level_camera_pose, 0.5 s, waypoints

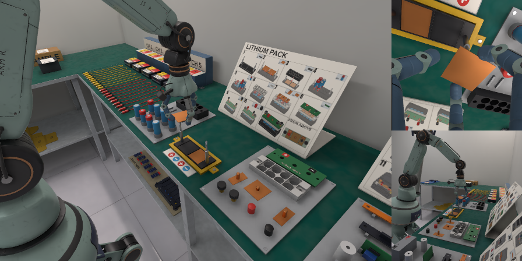R -58 377 627, 0 100 0, -44 0 90, 55, tips 0 -32 145, 33 18 146, -33 17 146. Base. Camera 490, -3 57 82, 100 5 0
R486594407500600500456500590055t500500500i500500500m500500500 B500500500

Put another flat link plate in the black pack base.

R490604397500600500440500580040i496499499m503500499
